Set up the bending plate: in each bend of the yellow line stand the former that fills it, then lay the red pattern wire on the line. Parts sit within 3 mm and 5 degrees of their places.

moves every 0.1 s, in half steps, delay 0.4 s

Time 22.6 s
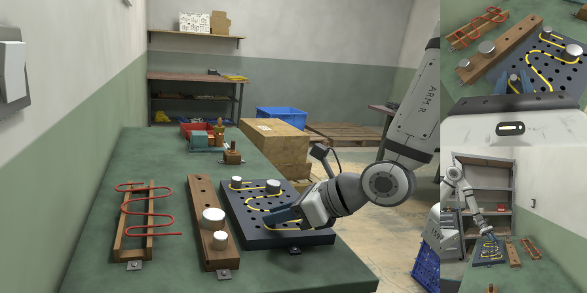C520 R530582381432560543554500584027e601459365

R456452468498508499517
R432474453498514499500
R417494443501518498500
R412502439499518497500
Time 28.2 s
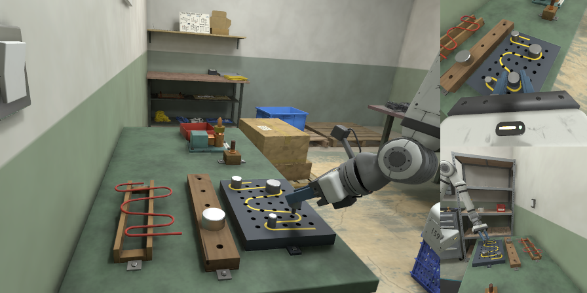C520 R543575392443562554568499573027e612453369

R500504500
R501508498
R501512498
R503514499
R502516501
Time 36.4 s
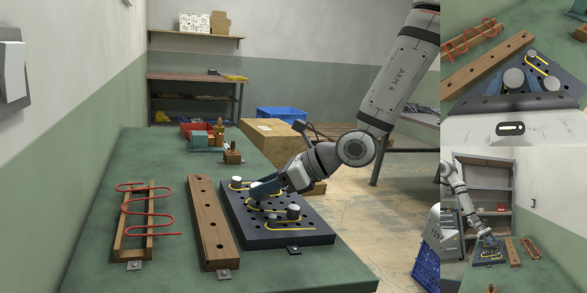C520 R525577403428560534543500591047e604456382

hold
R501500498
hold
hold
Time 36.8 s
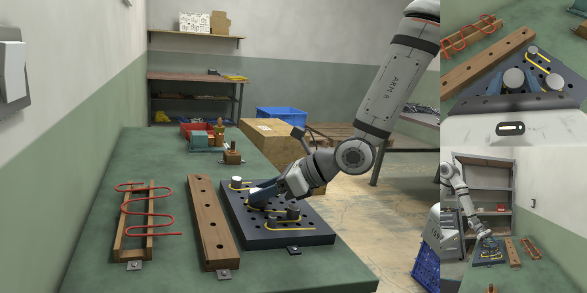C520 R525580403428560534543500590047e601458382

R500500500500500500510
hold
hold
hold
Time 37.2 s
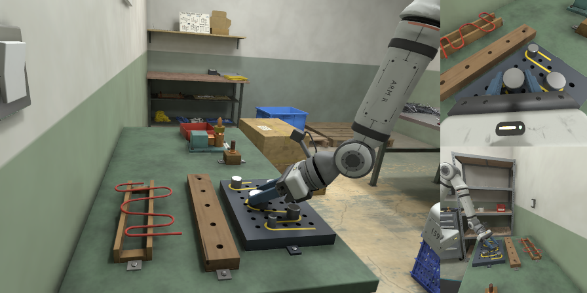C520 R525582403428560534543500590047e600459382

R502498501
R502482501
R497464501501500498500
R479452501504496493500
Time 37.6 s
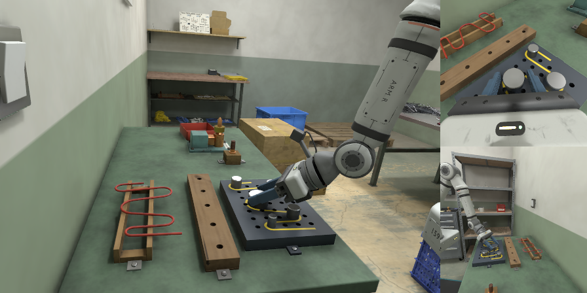C520 R525582403428560534543500590057e600459382

R456450502503492486510
R427468505503486477500
R408490504500480473500
R402504501499474477500
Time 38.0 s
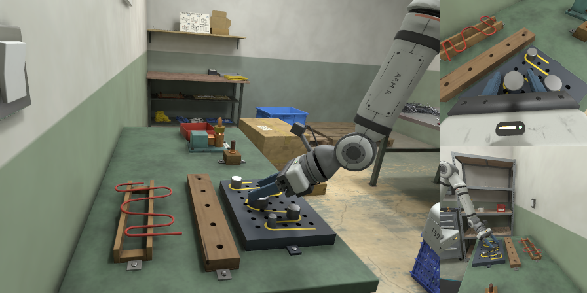C520 R524576403428561534542498591057e605455382

R409504502496472482500
R416502501493470487500
R412500500490466493500
R412500500489464499500
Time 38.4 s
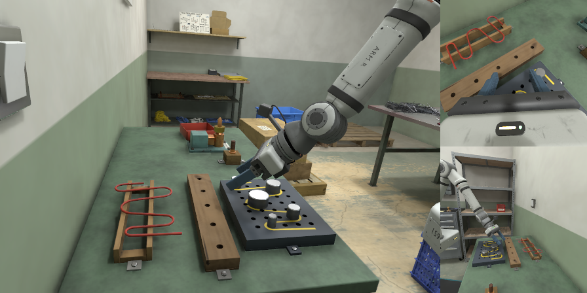C520 R507572404435572526529492595067e603457384

R419498501491466504500
R424494499491466509500
R424494499492466516500
R424494499493466519500
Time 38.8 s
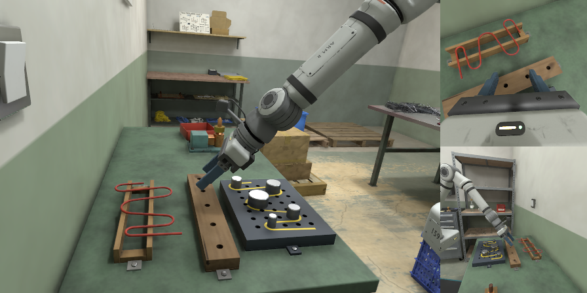C520 R492573404436577509509496599067e596462388

R426494500494468524500
R433496499496470525500
R447508502497476523500
R462518500500482518500
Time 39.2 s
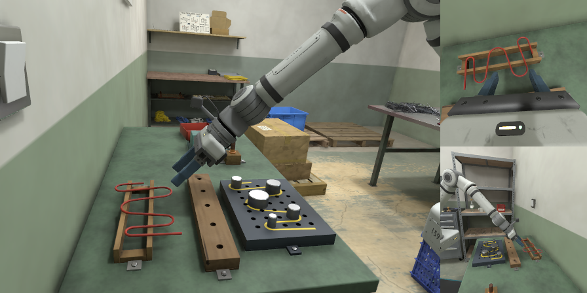C520 R476572403431572489486502599067e588470394

R479526501499490511500
R491524500
R498518499
R500510500
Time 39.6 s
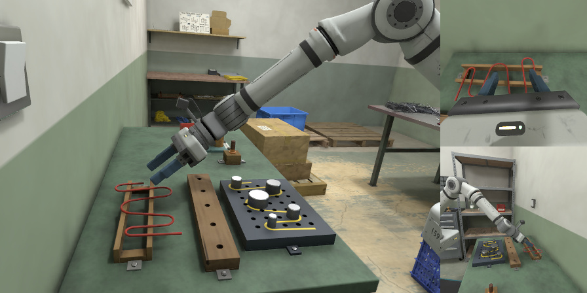C520 R463573403425560473467501594067e580480400

R501504498
hold
hold
R500500500
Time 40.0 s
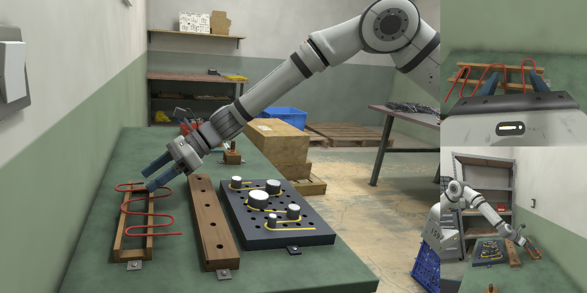C520 R461577403424557470464500593067e577485402

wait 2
R502510501
R501520503
R501524503
R500520500500500500493
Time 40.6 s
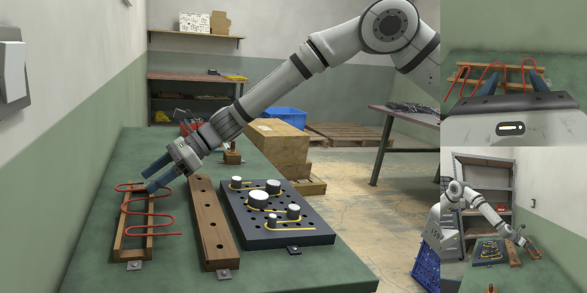C520 R461578403424558471464500593067e576485402

R501514498
R500510500
hold
hold
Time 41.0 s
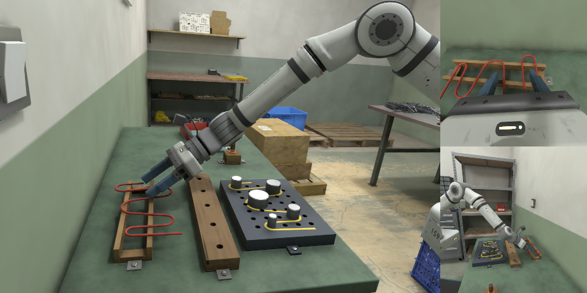C520 R461581403424558471464500593067e575487402

R502500501500500500460
R502500501500500500460
R500500500500500500460
R500500500500500500490
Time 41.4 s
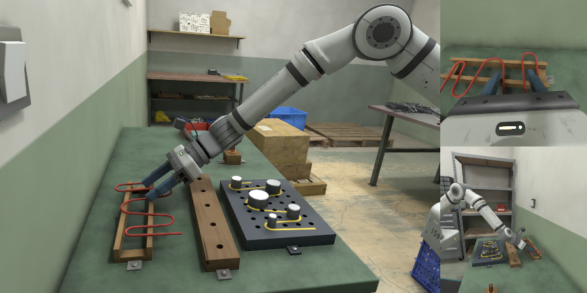C520 R461583403424557470464500593060e574489402

R500498500500500500490
R500488500500500500490
R501472498
R507452499
R519442503
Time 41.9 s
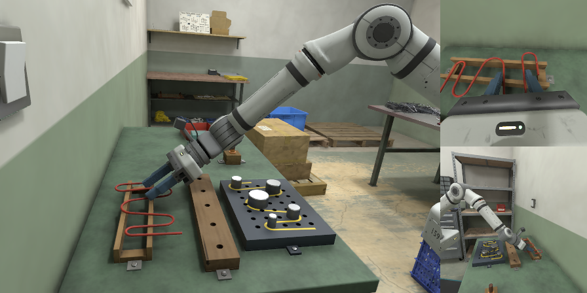C520 R461583403424557470464500593050e575488402

R545454510
R571472514500502500500
R590488517
R599496518
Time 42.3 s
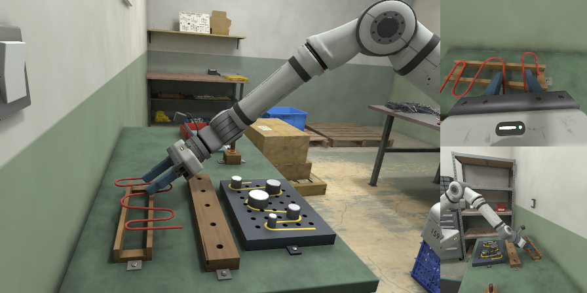C520 R462578403424558470464500593050e576485402

R604502518
R603502519
R603500519501502498500
R603500519
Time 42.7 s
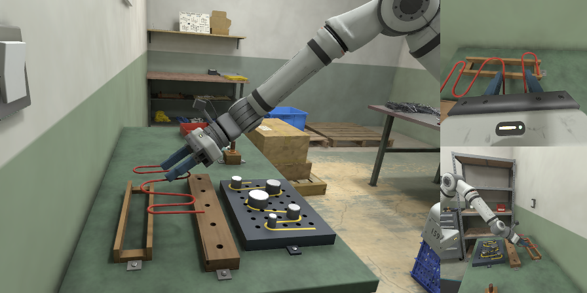C520 R474572406423557471465500594050e585475402

R603500519
R603500519
R601500518498502499500
R597502517
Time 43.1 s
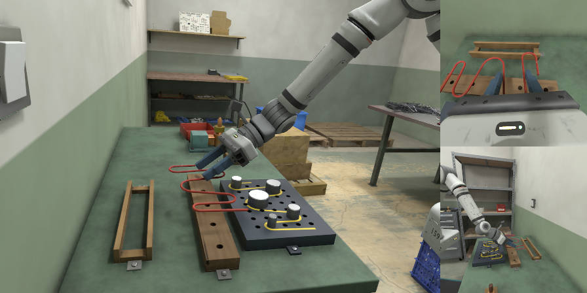C520 R495572410423557472466500594050e595466404

R582504516
R563508513500500500500
R538514509
R521518504
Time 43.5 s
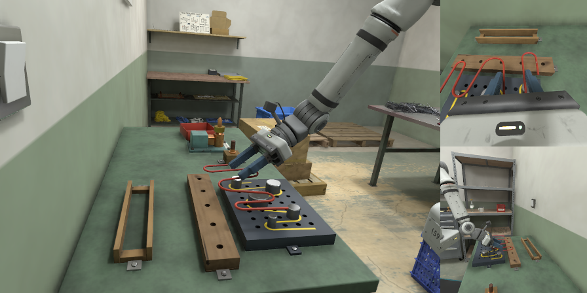C520 R516571414423558473466500594050e606459406

R508516502
R502512501
hold
R500502500
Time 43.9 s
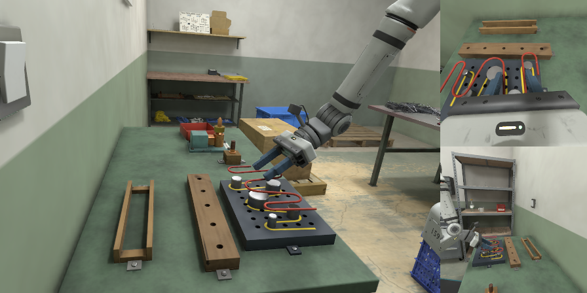C520 R529573416423558473467500594050e612457409

hold
hold
hold
R501506498499500502500
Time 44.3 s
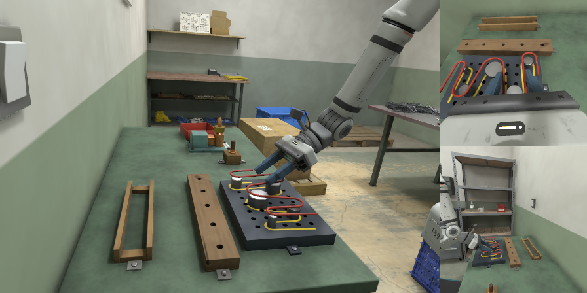C520 R530576417423558473467500594050e610458410

R502510496
R501514498
R500516500
R500520500
R502524501
R500522500
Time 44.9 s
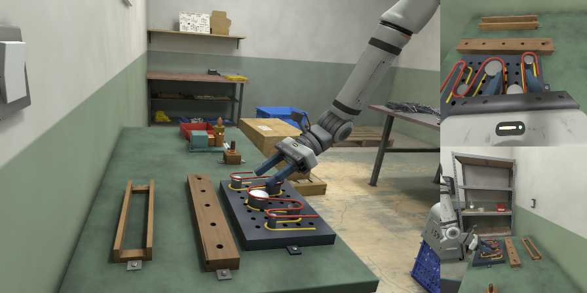C520 R530577416422557473467500594050e609459411

R501520498
R501514498
hold
hold
